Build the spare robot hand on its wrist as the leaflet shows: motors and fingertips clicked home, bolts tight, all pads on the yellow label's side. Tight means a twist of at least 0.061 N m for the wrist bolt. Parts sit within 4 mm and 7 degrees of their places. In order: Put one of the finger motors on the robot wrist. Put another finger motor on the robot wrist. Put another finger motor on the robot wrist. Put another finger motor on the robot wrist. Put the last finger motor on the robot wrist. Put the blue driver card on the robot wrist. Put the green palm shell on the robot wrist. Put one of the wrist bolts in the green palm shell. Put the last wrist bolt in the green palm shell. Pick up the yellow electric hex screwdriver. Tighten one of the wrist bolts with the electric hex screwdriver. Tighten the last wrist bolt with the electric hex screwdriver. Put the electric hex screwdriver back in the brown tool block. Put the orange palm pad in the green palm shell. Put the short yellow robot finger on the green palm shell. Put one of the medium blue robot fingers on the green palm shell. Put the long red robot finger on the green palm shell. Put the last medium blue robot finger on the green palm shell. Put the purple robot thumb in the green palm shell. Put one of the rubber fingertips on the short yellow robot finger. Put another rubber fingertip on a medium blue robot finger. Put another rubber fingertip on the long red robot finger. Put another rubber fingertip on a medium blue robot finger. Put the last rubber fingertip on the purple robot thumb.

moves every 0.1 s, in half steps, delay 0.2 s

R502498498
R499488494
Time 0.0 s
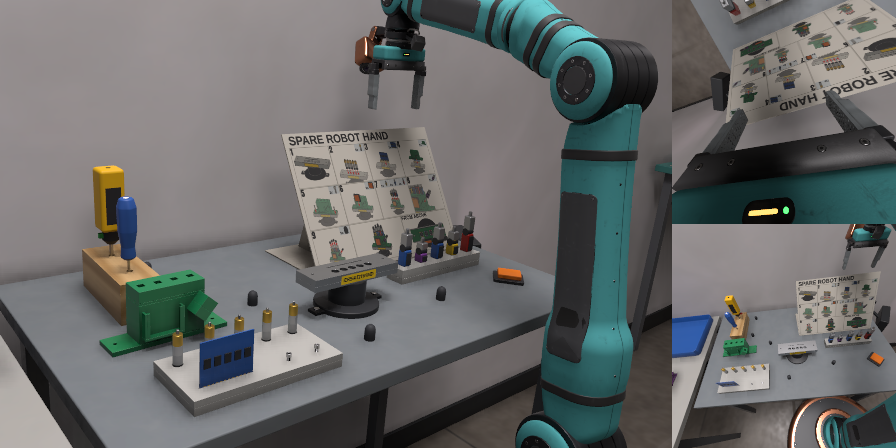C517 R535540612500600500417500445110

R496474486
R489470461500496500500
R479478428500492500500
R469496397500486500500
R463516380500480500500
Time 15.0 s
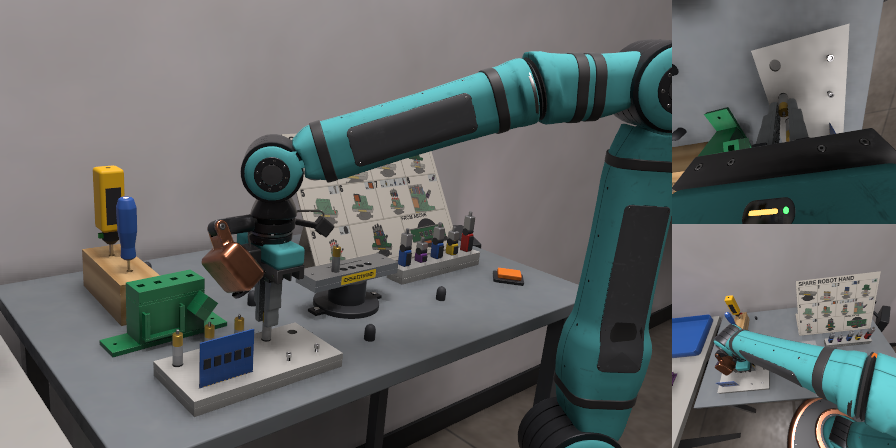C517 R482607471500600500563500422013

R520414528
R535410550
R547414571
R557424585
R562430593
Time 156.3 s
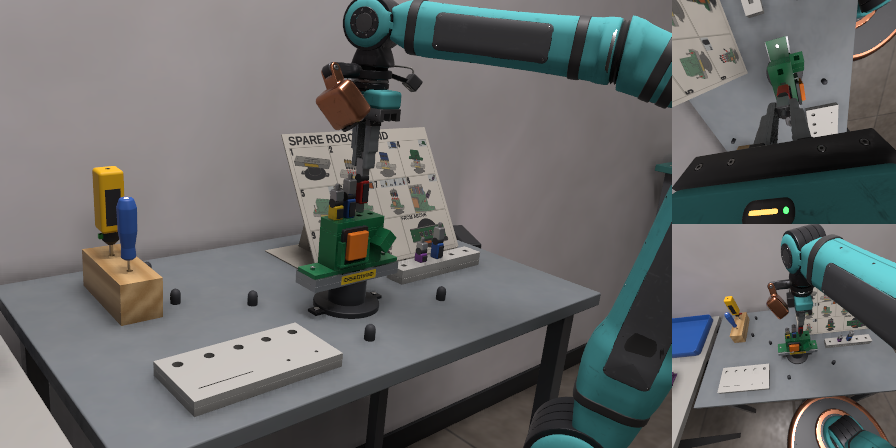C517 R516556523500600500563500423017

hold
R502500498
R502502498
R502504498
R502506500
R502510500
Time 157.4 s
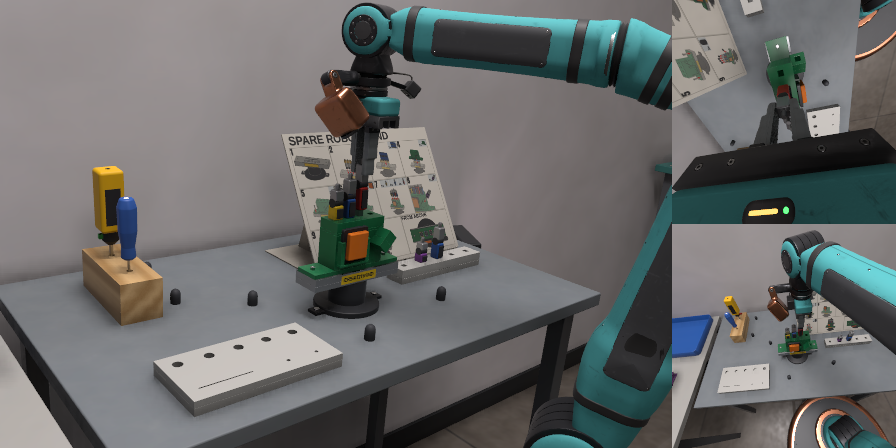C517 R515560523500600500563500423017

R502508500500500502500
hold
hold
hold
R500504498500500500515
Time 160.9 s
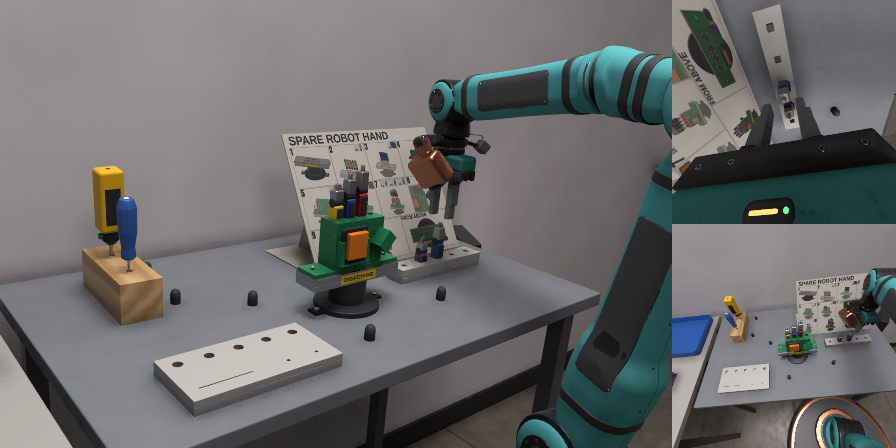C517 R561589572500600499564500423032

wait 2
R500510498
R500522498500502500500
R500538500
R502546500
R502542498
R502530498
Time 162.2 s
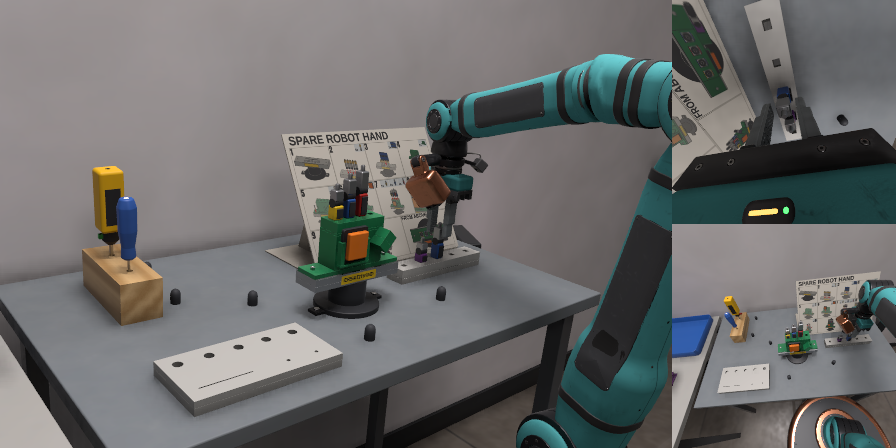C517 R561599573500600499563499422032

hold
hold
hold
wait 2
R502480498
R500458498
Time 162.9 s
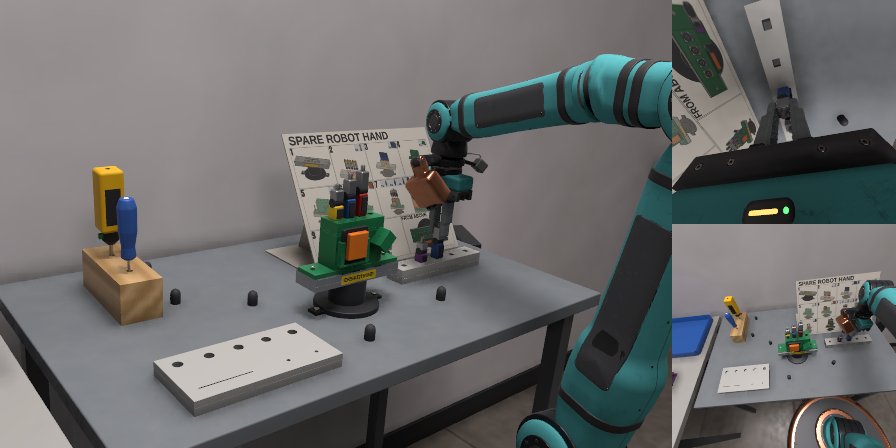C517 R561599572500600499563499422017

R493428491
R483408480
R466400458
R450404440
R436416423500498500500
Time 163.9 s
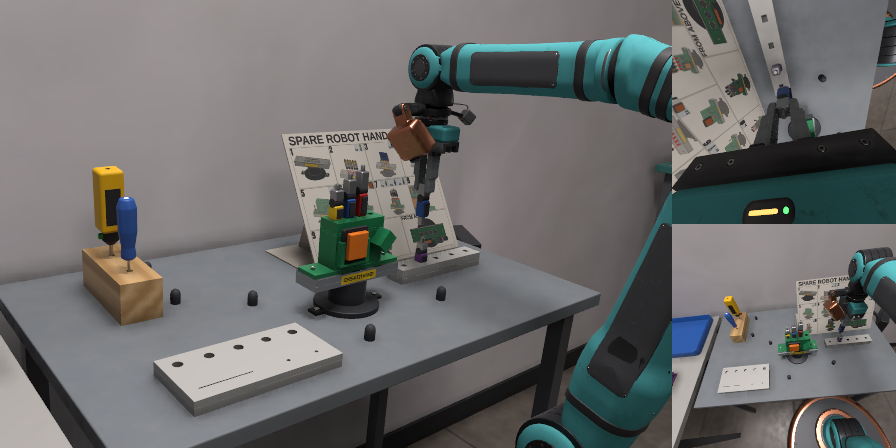C517 R545571555501600500563500423017

R419440405
R420446407
R425462415
R436480425
R455502447
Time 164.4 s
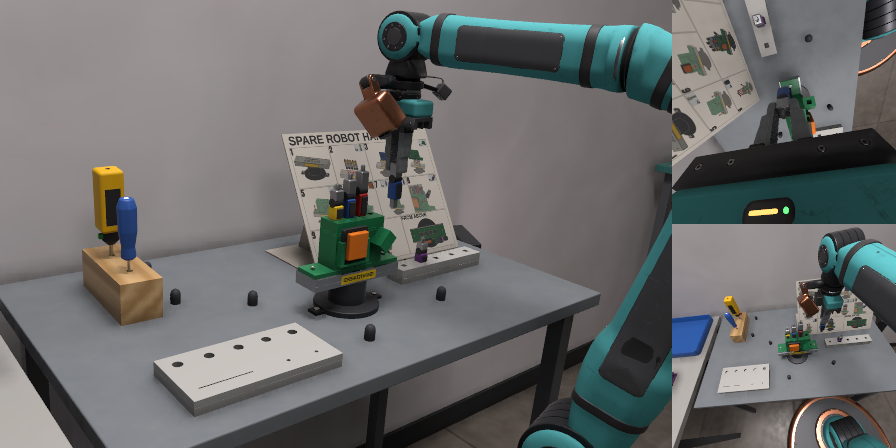C517 R528558536501600500563500423017

R474514467
R488516485
hold
hold
hold
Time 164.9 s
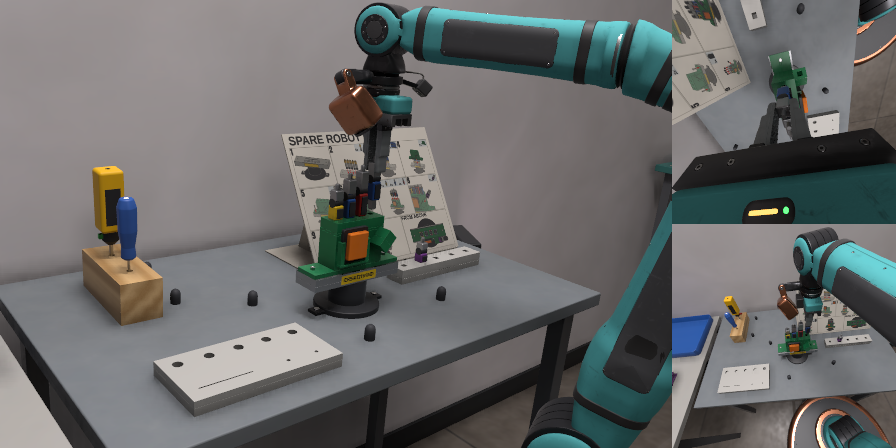C517 R521559527500600500563499423017

R502498498
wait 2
R502500498500498502500
hold
R502504498
R502506498
R502512500
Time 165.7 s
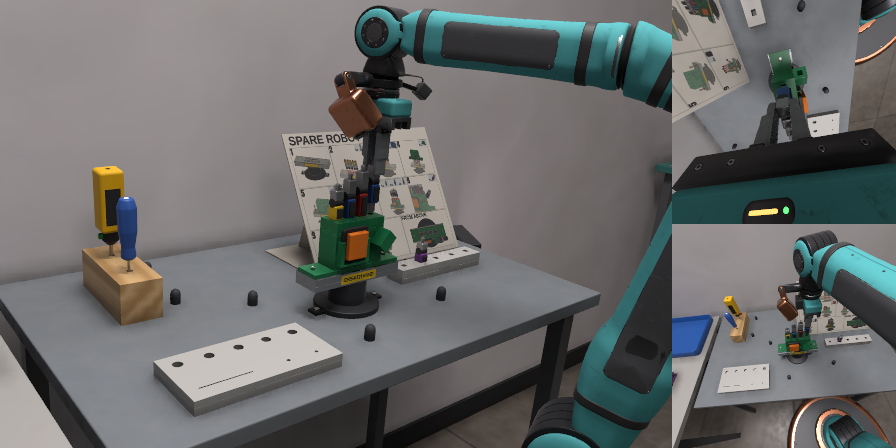C517 R521560527500600499564500423017

R502514500
R502518500
R502520498
R502518498
R502514498
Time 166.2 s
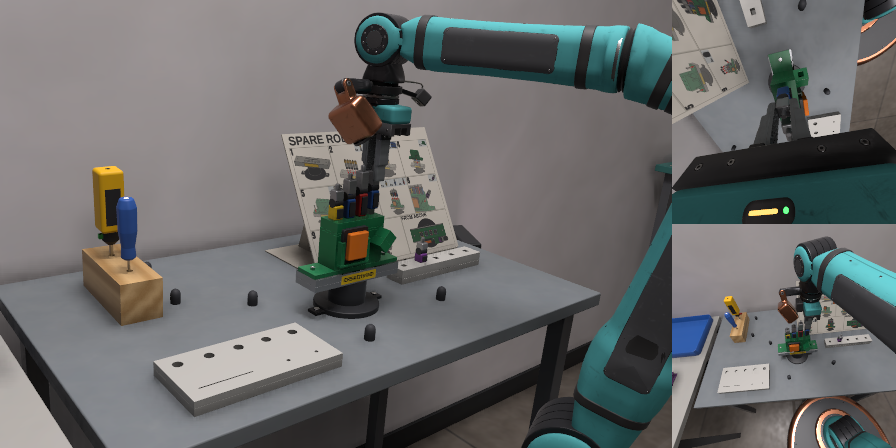C517 R521563527500600499564500423017

R502508498
hold
hold
R502504498500500500515
hold
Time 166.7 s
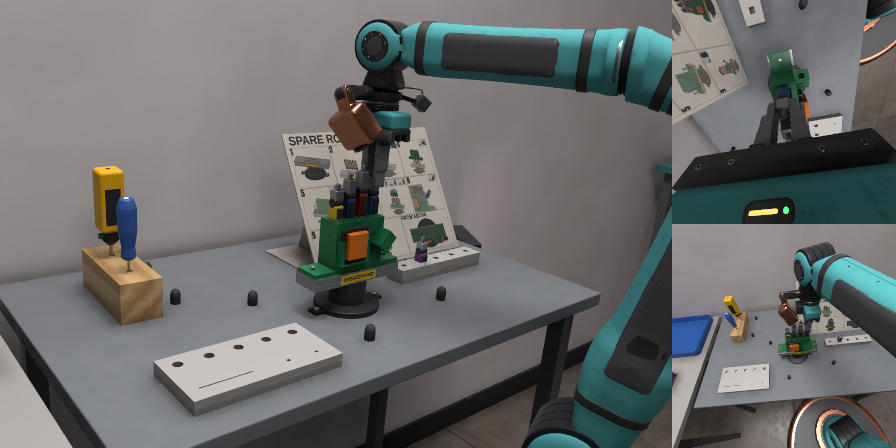C517 R521565527499600500564500423017

hold
hold
hold
hold
R500480500
R502460500
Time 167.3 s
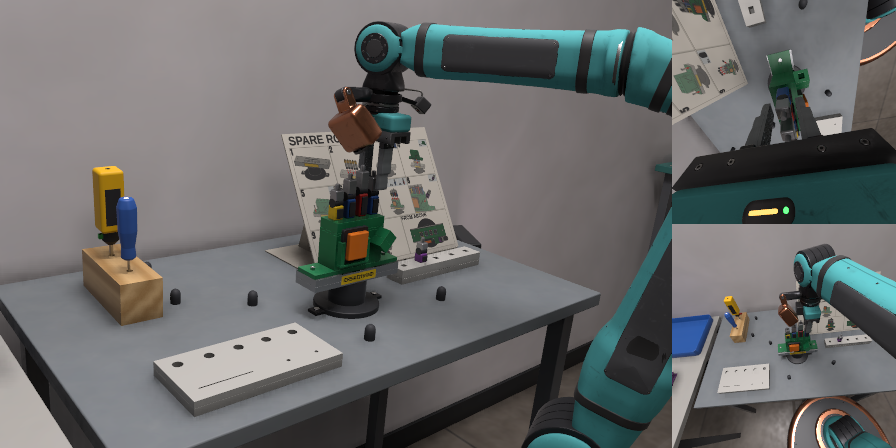C517 R521566527499600500564500423032

R504444503
R511440511
R526464529
R543494551
R559530569500502500500
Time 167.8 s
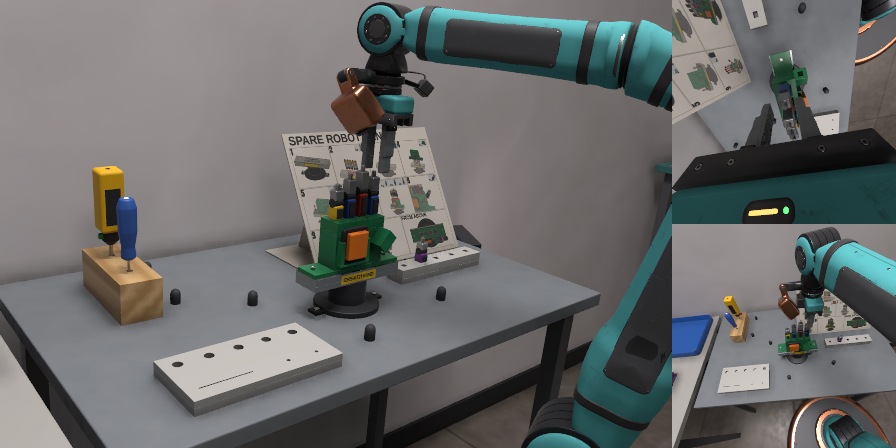C517 R522556529499600500564500423032

R568554578
R571568582
R571574584
R571578584502500498500
R569582582
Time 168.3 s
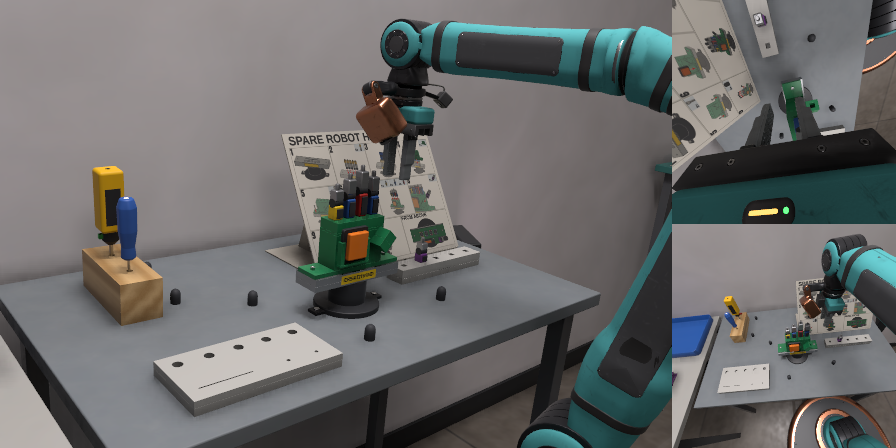C517 R535567545499600499563500423032

R566586576
R561590571
R552590560
R542586547
R528568529
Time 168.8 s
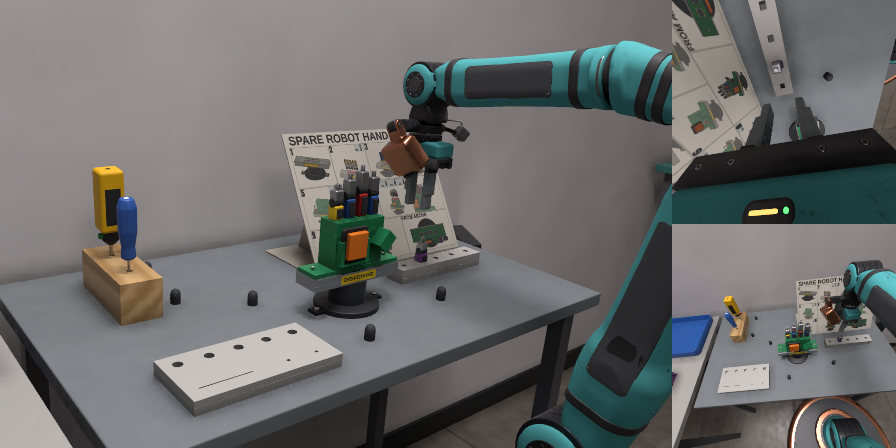C517 R548585561499600499563500423032

R516548514
R507526505
hold
hold
hold
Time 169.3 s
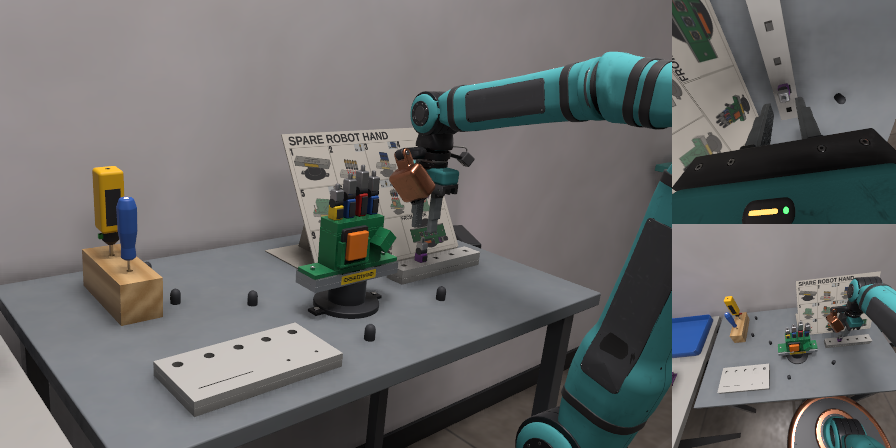C517 R552595565500600500563500423032

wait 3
R502510498
R502524498
R502540498
R500546498
R500542498
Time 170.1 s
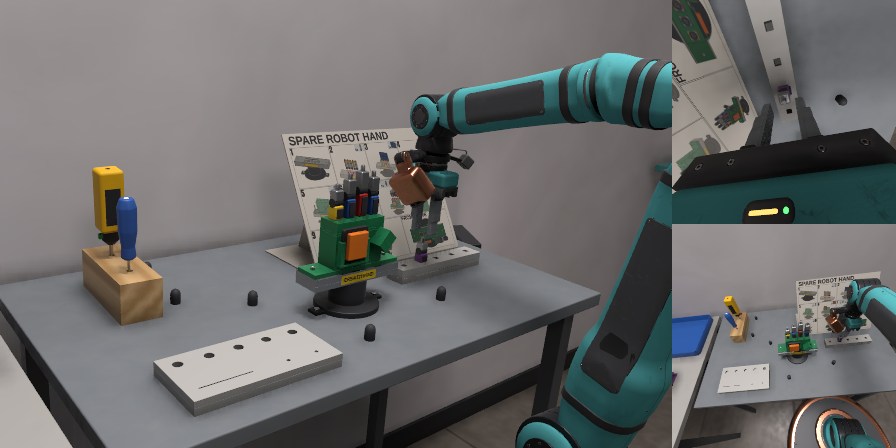C517 R552598565500600500563500423032

R500530498
R502514498500502500500
R502506498
hold
hold
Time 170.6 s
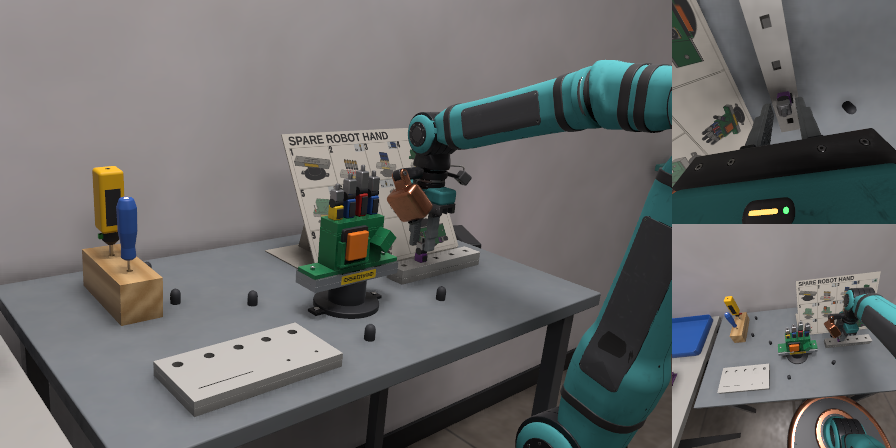C517 R552605565500600500563500422032

R502498500500500500468
hold
hold
R500498498
hold
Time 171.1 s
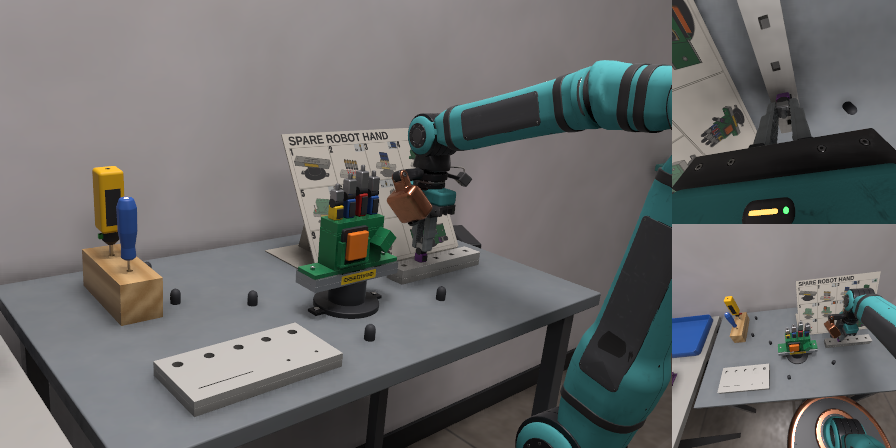C517 R552605565500600499563500422017

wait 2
R502476498
R499452496
R496428486495500507500
R490416471490498513500
R482416450481498525500
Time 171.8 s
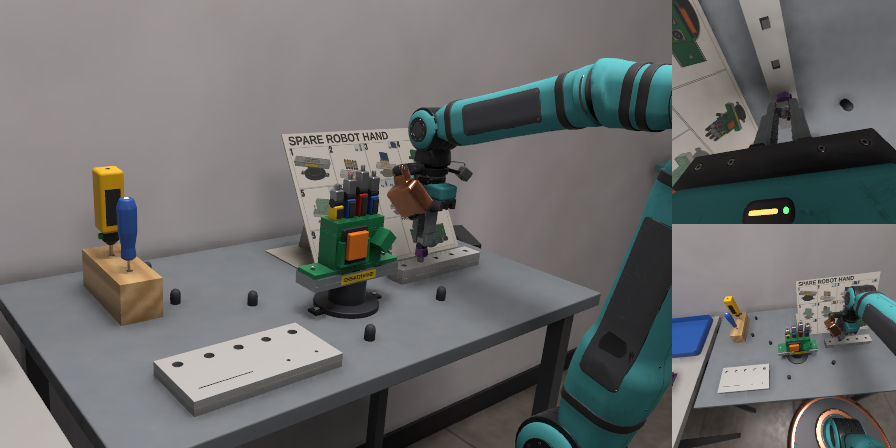C517 R551599564499600499563500422017

R473420431474500532500
R467428417468500536500
R466432410467500539500
R464436408467498540500
R466438406469500540500
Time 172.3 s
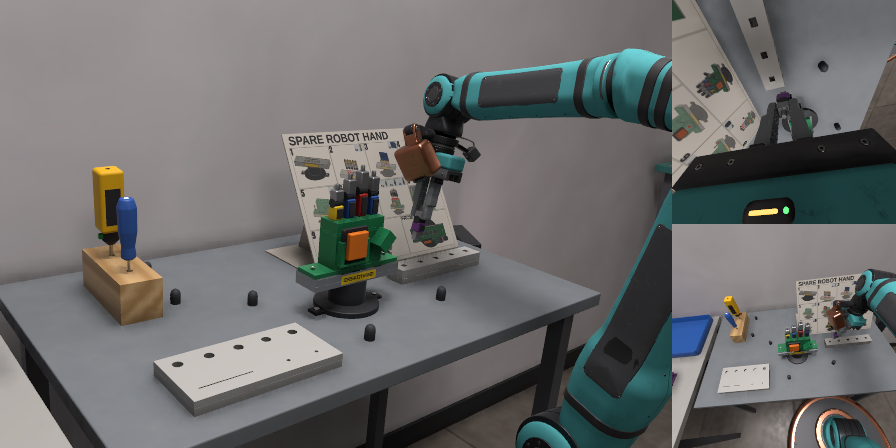C517 R546583551478596482563499423017

R466442410469500538500
R469448415470500536500
R473468431474500532500
R477490446479500527500
R479512462486500518500
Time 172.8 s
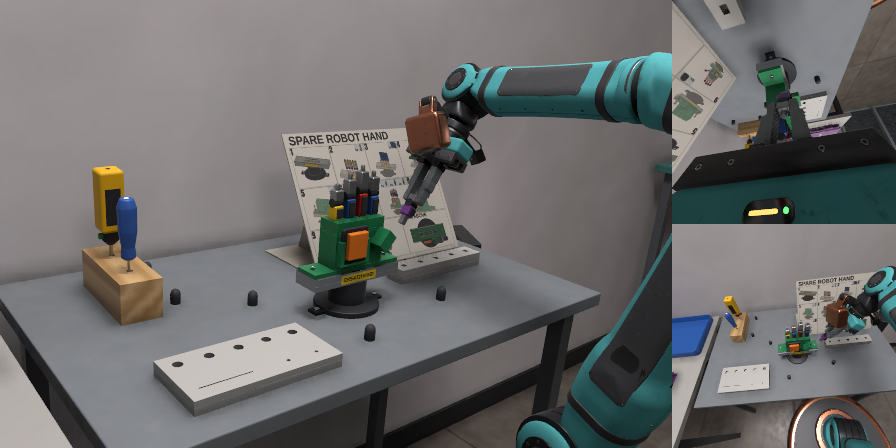C517 R539572533455581463564500423017

R481520476
R488518485497500504500
hold
hold
hold
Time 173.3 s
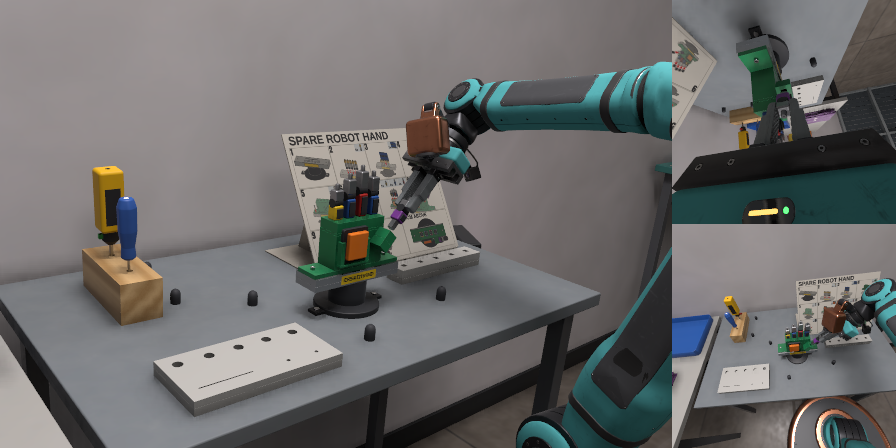C517 R535575528449575458564500423017

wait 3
R500500498
hold
R498502496
R497504494498500502500
R495508493
R493512491
R491514489
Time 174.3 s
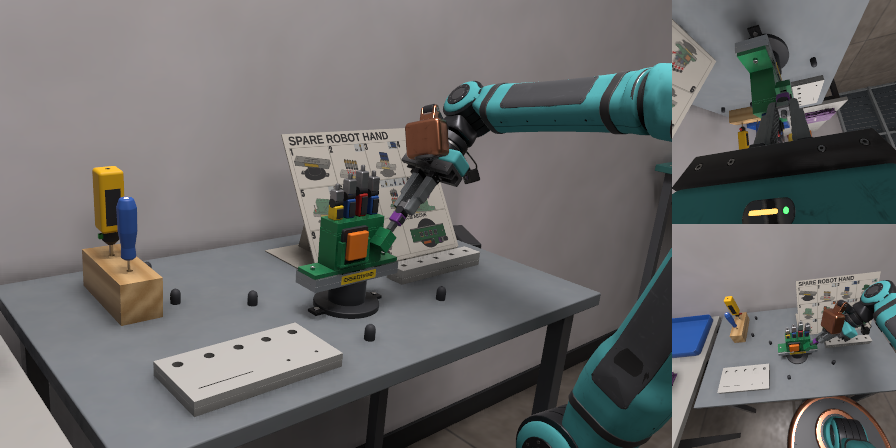C517 R535576527448574457564500423017

R489514489
R491512491
R493510493
hold
R498502496
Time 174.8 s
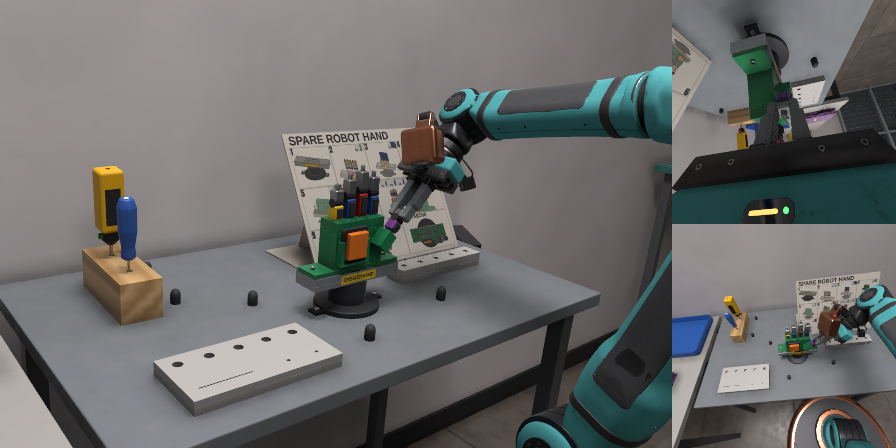C517 R533579525448574457564500423017

hold
hold
R498502496500500500515
hold
hold
hold
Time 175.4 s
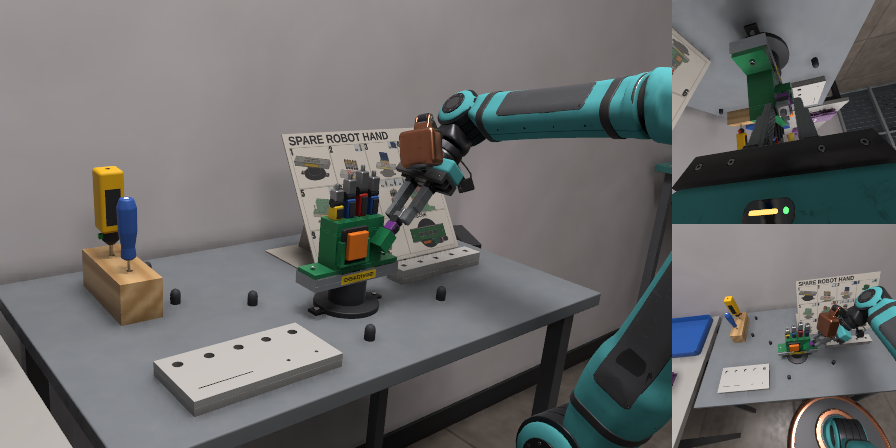C517 R532580525448574457564500423032

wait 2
R513484506
R524466517
R536440526504500498500
R538424527505500493500
R532428512509500491500
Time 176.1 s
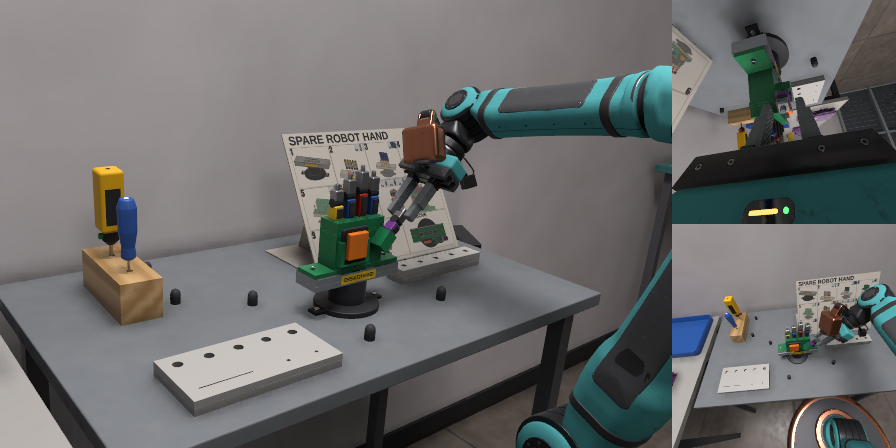C517 R535575527448574457564500423032

R523450487510500487500
R520492449516500482500
R522530421519500477500
R524556406521500475500
R522566404521500475500
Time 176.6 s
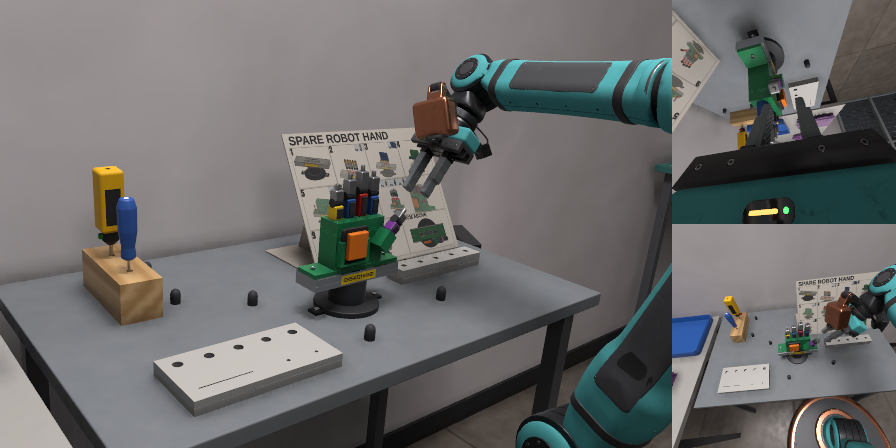C517 R540568523457583464564500423032

R513566414521498475500
R501562425519498477500
R491558433518500480500
R480558440516500482500
R469554445516500482500
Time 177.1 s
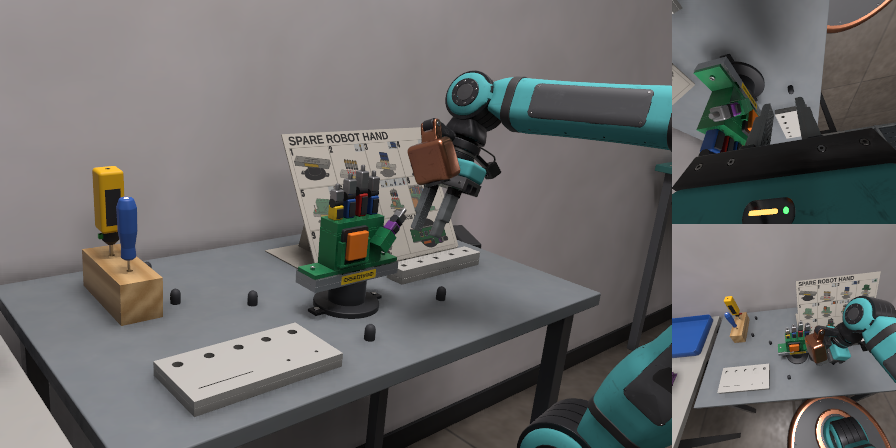C517 R542582505473594477564500423032

R461554450514500482500
R452554454516500480500
R442558455516500480500
R434564456517500478500
R432570458517500478500
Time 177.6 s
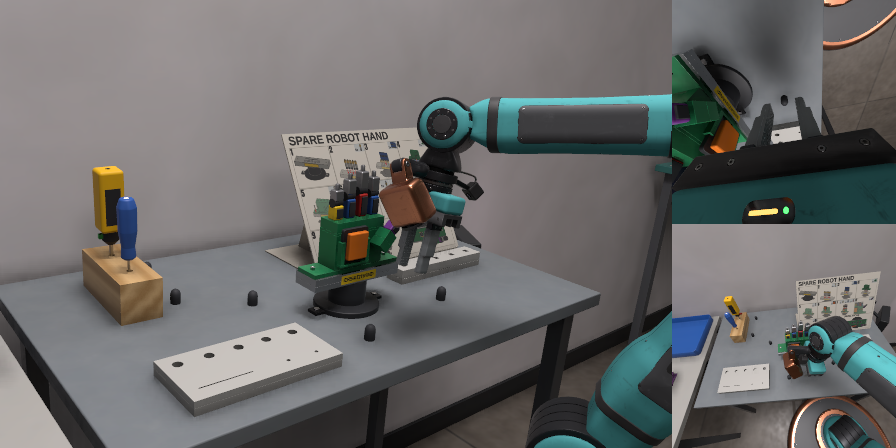C517 R535594495487599489564500423032

R437572462516500480500
R452564472512498486500
R469550482
R487530492502500498500
R495514495
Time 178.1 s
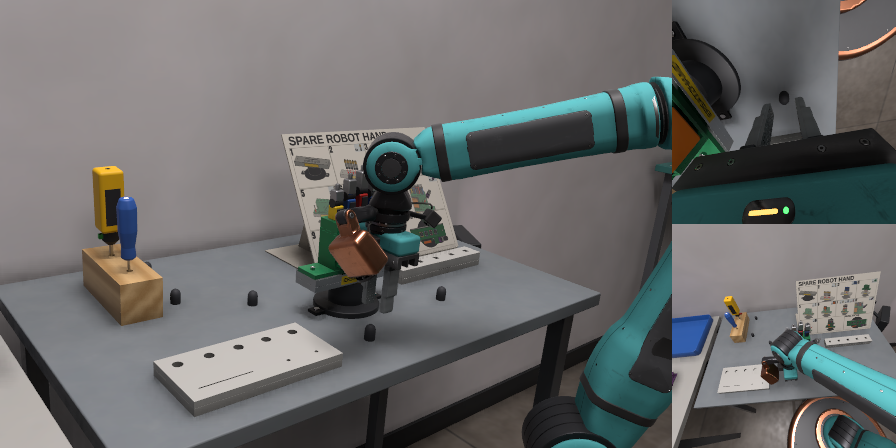C517 R523608488500600500564500423032

hold
R502500498500500500500
hold
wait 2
R500508498
R502520498
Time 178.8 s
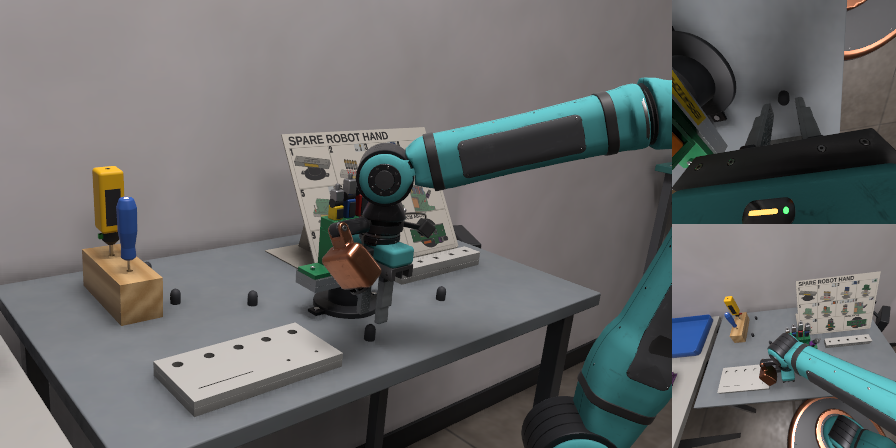C517 R522610488500600500564500423032

R502534498
R502542500
R500538500
R500528500
hold
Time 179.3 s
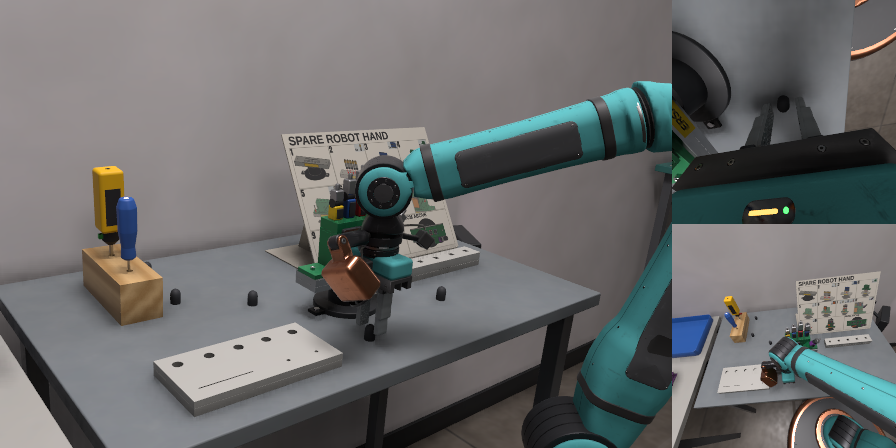C517 R522617488500600500564500423032

hold
hold
R502498498500500500468
hold
hold
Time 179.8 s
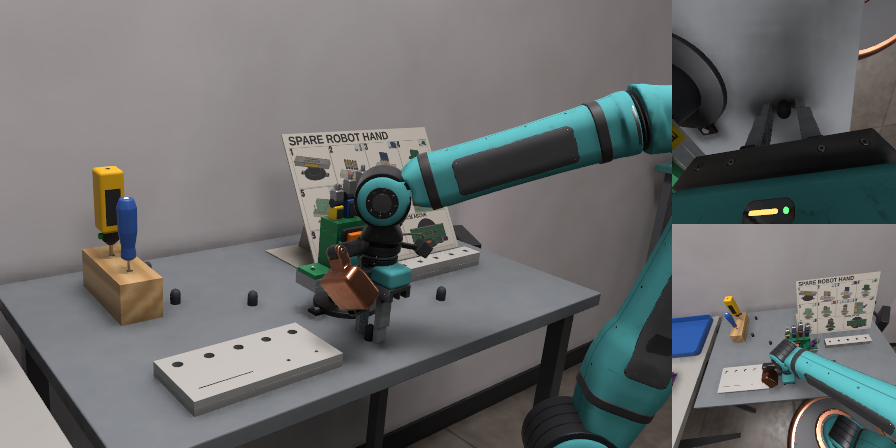C517 R522619488500600500564500423030

hold
hold
hold
R500480500
R500456500
R499420504
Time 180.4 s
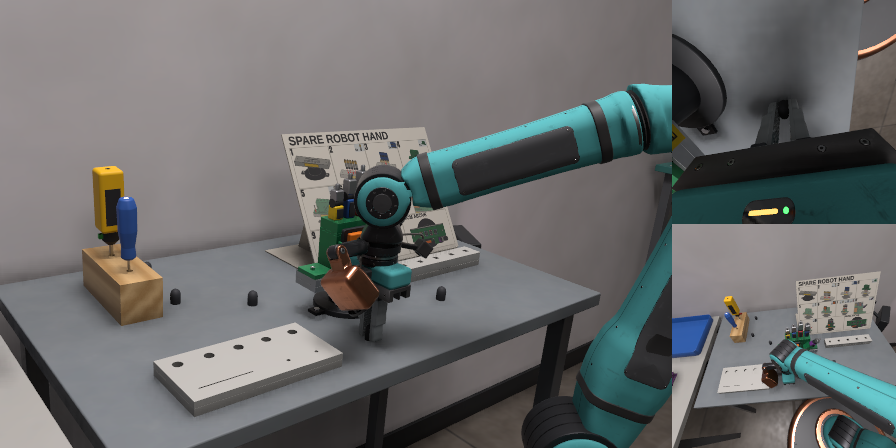C517 R522618488500600500564500423014

R495392509
R490374515
R485368522
R480370533
R475372541
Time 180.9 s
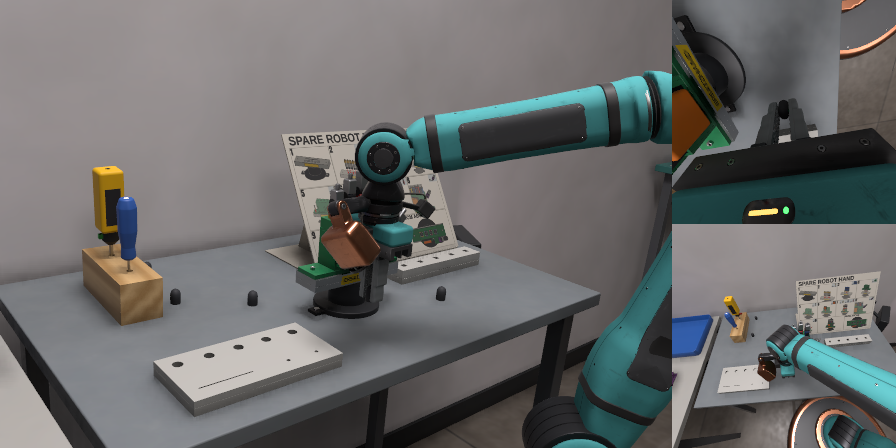C517 R521597490500600500564500423014

R468378550
R463382557
R458388564
R456392568
R456402568
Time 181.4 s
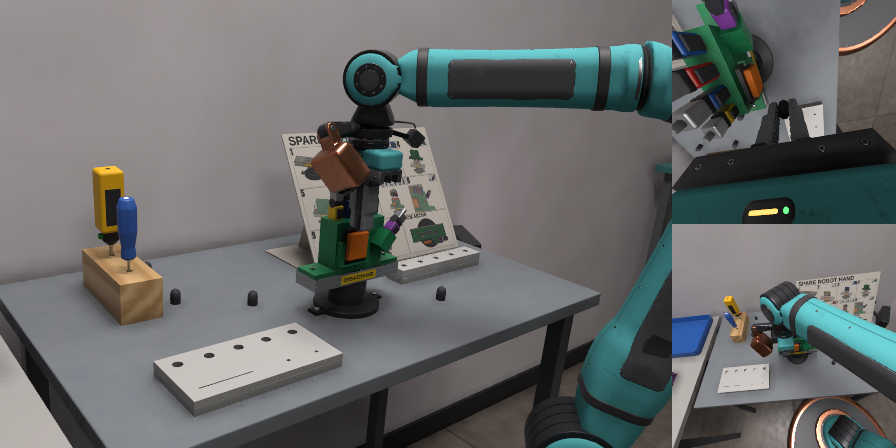C517 R514571501500600499564500423014

R460416564
R468450550
R478482537
R489510522
R495522511
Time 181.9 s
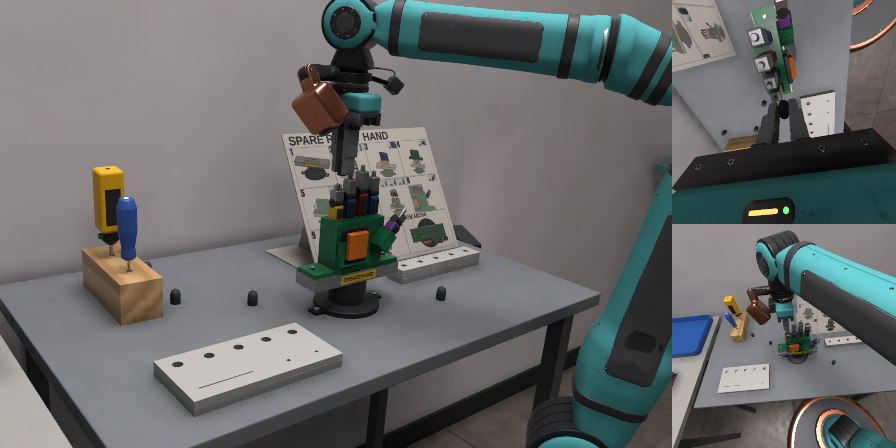C517 R506557513500600500564500423014

hold
R502510500
hold
R502500498
hold
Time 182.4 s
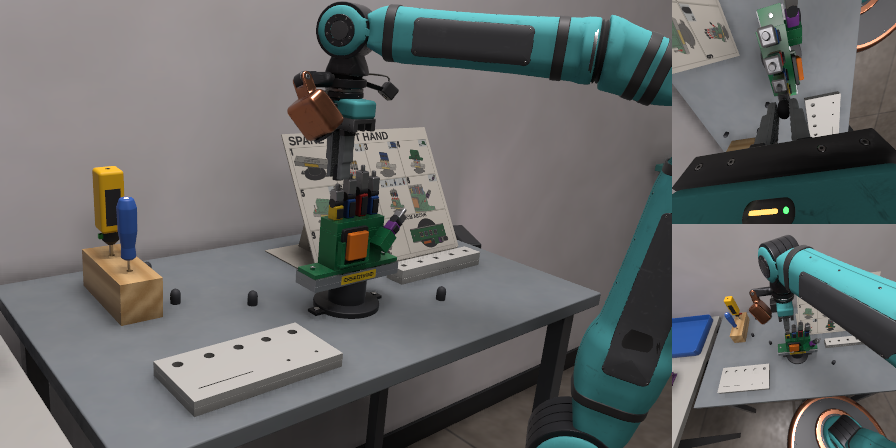C517 R505560514500600500564500423016

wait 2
R502500500
R502502500
R502506498
R502506498
R502510498
R502512500
